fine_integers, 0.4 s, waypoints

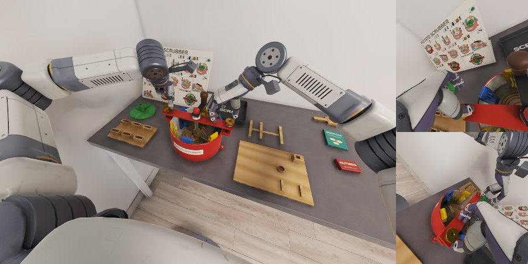R 503 69 161, 0 0 -100, -28 96 0, 51, tips 13 8 124, 24 74 125, 6 74 125, -10 40 66, -21 39 60. L 529 293 162, 0 0 -100, -89 -45 0, 45, tips 20 -14 125, 23 -74 125, 6 -74 125, -10 -41 66, -21 -39 59. Base. Camera 127 26 478, 64 23 -73, 34 -94 0
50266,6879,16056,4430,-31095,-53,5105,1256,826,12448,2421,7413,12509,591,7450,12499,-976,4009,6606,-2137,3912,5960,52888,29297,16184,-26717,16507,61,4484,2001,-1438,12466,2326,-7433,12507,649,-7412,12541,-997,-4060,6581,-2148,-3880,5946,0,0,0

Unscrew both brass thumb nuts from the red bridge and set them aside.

47924,7592,16099,4453,-31094,-51,3345,1271,2677,12340,2418,7434,12507,614,7380,12490,-978,4012,6621,-2087,3910,5908,52780,31603,16253,-26700,16520,24,3720,1667,-2251,12377,2323,-7439,12505,653,-7405,12544,-1001,-4061,6537,-2125,-3881,5947,-2,3,1
